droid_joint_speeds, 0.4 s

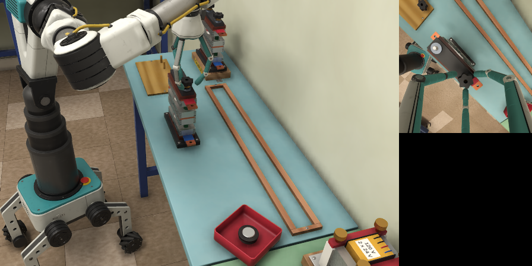R joints 63 112 -38 117 -70 102 -75, 300 -464 215, 0 0 -100, -5 -100 0, 46, tips 0 -29 200, 25 14 199, -25 15 200. Torso joints 249. Camera -305 -1292 828, 49 62 -61, 80 -60 4

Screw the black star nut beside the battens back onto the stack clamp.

[-0.04, 0.03, 0.03, 0.00, 0.02, -0.04, -1.79, 0.81, 0.000, 0.017, 0.001, -0.011, -0.005, 0.000, 0.017, -0.010, 0.000, -0.001]
